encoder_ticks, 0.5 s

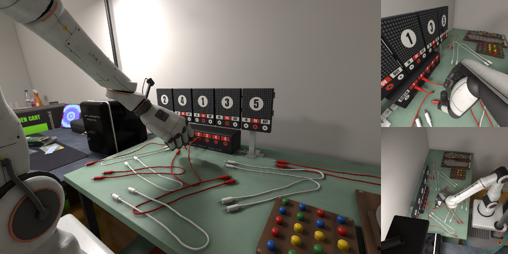R joints -24 -6 131 -69 57 138, 562 64 843, 51 20 -84, 15 -98 -14, 2, tips 24 49 154, 26 84 156, 9 62 100, -14 58 88, -31 56 81. Torso joints 328. Base. Camera 47 -379 1097, 77 58 -28, 59 -81 -6
1770,1977,3543,1267,2699,3615,2,24,49,154,26,84,156,9,62,100,-14,58,88,-31,56,81,328,0,0,2048

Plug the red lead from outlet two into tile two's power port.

1713,1997,3635,1084,2666,3780,3,23,50,154,26,84,157,9,62,106,-14,57,93,-31,56,84,328,0,0,2048
